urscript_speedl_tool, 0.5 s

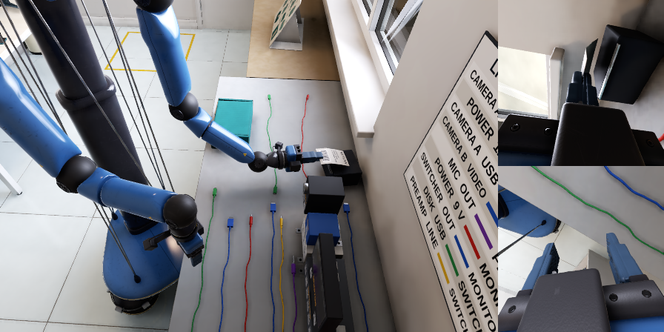R -161 839 418, -5 100 7, 63 9 -77, 67. L 261 862 800, 99 -1 12, 0 100 0, 0. Base. Camera 1720, 1 75 66, 100 -1 0

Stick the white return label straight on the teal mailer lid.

speedl(in_tool([0.000, 0.000, 0.000, 0.00, 0.00, 0.00]), a=5) # right
rq_move(72) # right
speedl(in_tool([0.079, -0.058, -0.126, 0.00, 0.00, 0.00]), a=5) # left
rq_move(255) # left
set_base([0.000, 0.000, 0.000])
